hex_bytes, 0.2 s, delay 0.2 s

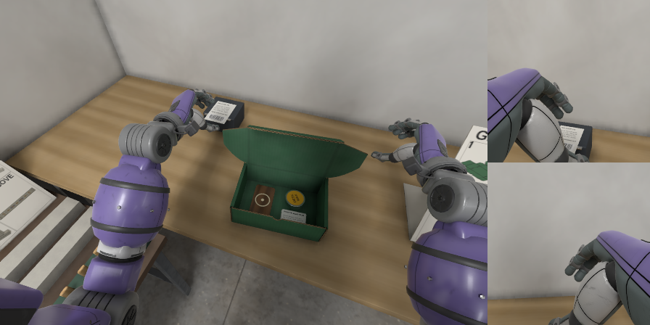R 330 363 374, -24 68 69, 61 -45 65, 61, tips 15 9 124, 21 84 125, 4 84 125, -12 85 122. L -83 363 477, 54 68 50, 23 45 -86, 60, tips 15 -10 124, 21 -84 126, 4 -85 125, -13 -85 121. Base. Camera 571, 0 76 65, 100 0 0

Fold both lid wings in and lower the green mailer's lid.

8017F481A7F97F68085E780080080080080080080080080080080080081080A8218107FF7ED5FE800800800800800800800800800800800800800800800
